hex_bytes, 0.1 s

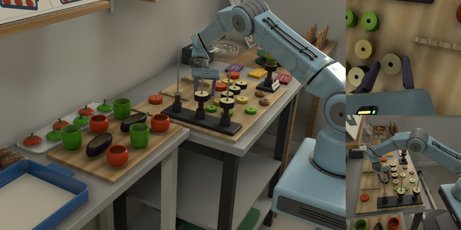R 104 599 1406, -10 79 -61, -99 1 16, 52. Camera 636, 1 45 90, 100 -2 0

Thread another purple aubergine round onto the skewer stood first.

7FF80280E800800800463
